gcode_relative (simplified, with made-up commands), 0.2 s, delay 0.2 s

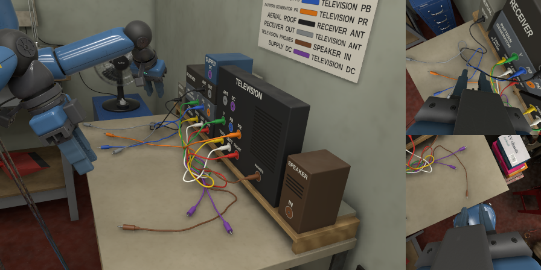R 257 -139 979, 41 -11 -91, -26 -96 0, 27. L 508 286 962, 31 39 -87, 78 -62 0, 27. Base. Camera 235 -730 1308, 36 83 -43, 92 -38 5

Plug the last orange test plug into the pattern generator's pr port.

T2 G91 G1 X-23.5 Y16.2 Z-19.7 A-1.8 B0.3 C15.4 S27.9
